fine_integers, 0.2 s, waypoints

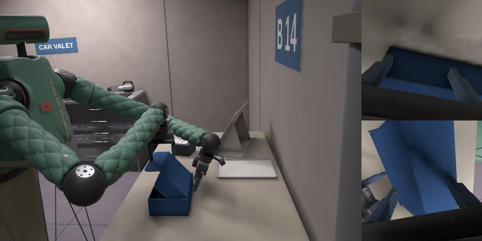R 644 -3 1009, 0 0 -100, -100 -4 0, 88. L 777 54 863, -38 -1 -93, 4 -100 0, 101. Base. Camera 937 -1211 1497, -16 95 -25, 99 15 -7
64428,-305,100917,-22620,21781,-45,8771,77687,5444,86308,30797,568,-6002,10118,0,0,0

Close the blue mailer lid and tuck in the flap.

63816,-303,98191,-22532,21875,-16,8768,76979,5486,85629,30812,433,-6011,10118,-3,4,4
